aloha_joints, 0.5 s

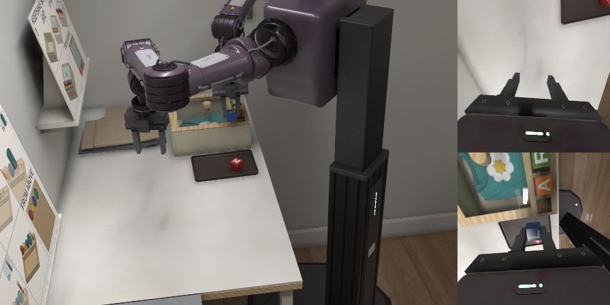R joints 99 11 -108 116 -71 0 66, 329 6 151, 0 0 -100, -79 -61 0, 29. L joints 134 83 -138 125 -84 2 68, 352 360 197, 0 0 -100, -88 -47 0, 58. Torso joints 787. Base. Camera -719 1446 1096, 51 -69 -52, -82 -57 -5
[2.347, 1.453, -2.411, 2.178, -1.466, 0.030, 1.179, 0.53, 1.724, 0.196, -1.892, 2.019, -1.243, 0.008, 1.144, 0.26, 0.787, 0.000, 0.000, 0.000]

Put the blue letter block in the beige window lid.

[2.349, 1.453, -2.410, 2.178, -1.468, 0.032, 1.178, 0.53, 1.852, 0.371, -1.984, 2.071, -1.175, 0.085, 0.973, 0.00, 0.787, 0.000, 0.000, 0.000]
